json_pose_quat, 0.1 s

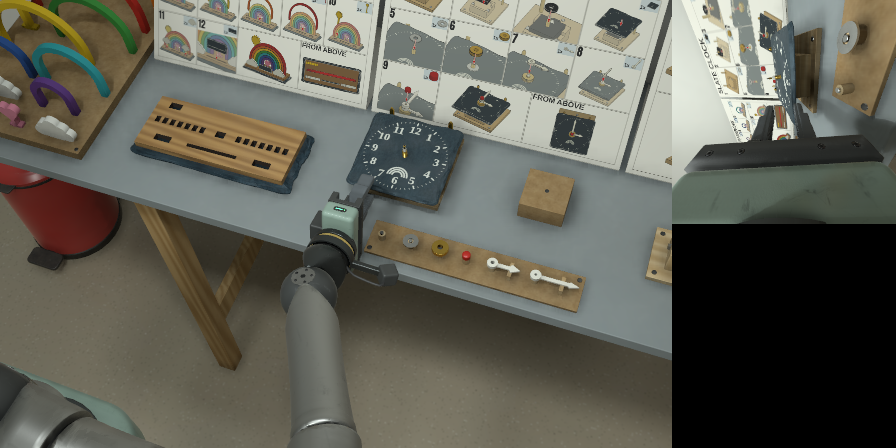R 571 -244 78, 97 2 -25, -25 0 -97, 28. Camera -97 -570 1150, 47 27 -84, 37 -93 -9
{"arm": {"position": [0.571, -0.244, 0.078], "rotation": [0.437, -0.563, 0.554, -0.430], "gripper": 0.028}}

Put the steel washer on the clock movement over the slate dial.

{"arm": {"position": [0.569, -0.248, 0.085], "rotation": [0.393, -0.595, 0.587, -0.384], "gripper": 0.036}}
